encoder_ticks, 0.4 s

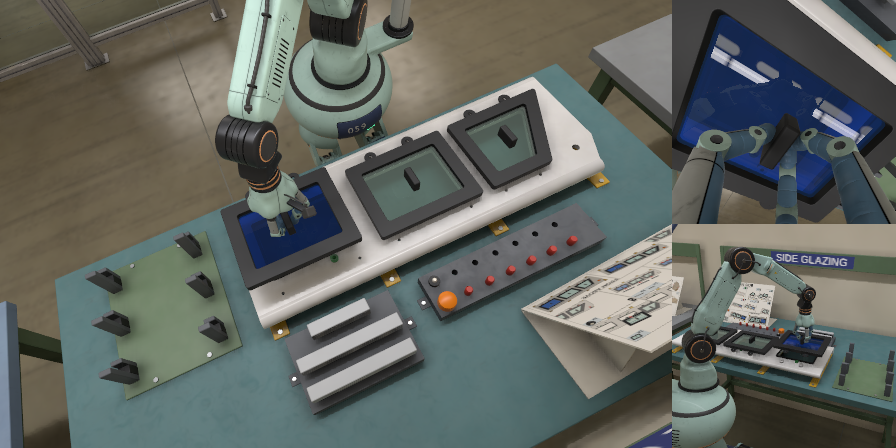R joints 42 19 98 10 54 42, 369 -327 132, 5 0 -100, 0 -100 0, 8, tips 0 -18 145, 4 8 142, -5 8 141. Torso joints 232. Base. Camera 809 -328 866, -46 11 -88, 43 90 -11
2529,2268,3160,2164,2661,2532,8,0,-18,145,4,8,142,-5,8,141,232,0,0,2048

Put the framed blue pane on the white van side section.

2498,2278,3188,2137,2644,2564,28,0,15,123,-22,-13,113,22,-12,114,232,0,0,2048
